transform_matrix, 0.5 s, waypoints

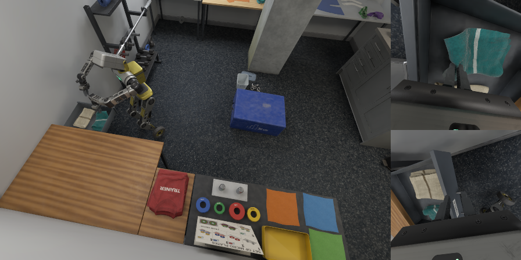R 440 -352 851, 33 19 -93, -72 -58 -38, 26. L 441 -103 776, 15 12 -98, 78 60 20, 7. Base. Camera 424 1405 2361, -34 -34 -87, -74 68 2
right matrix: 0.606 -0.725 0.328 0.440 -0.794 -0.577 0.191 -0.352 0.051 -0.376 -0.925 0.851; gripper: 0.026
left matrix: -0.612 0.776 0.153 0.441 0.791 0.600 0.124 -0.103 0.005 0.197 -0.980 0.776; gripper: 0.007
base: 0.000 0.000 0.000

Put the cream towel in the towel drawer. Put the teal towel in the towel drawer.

left matrix: -0.612 0.786 0.087 0.421 0.790 0.608 0.073 -0.118 0.004 0.113 -0.994 0.744; gripper: 0.005
